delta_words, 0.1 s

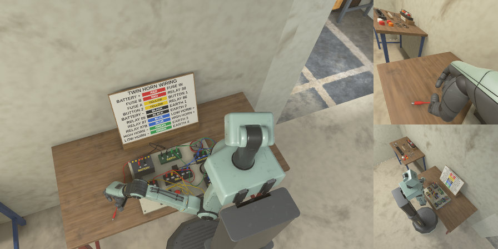R -320 1481 518, -16 96 -21, -80 0 60, 9, tips 22 36 129, 23 77 131, 8 52 89, -14 49 79. Base. Camera 1574, 2 83 56, 100 -3 0

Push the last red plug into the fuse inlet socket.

R left 1 down 4 near 1 tipnear 1 ccw 2 open 1t500500500i500500501m500500500r500500500 B500500500
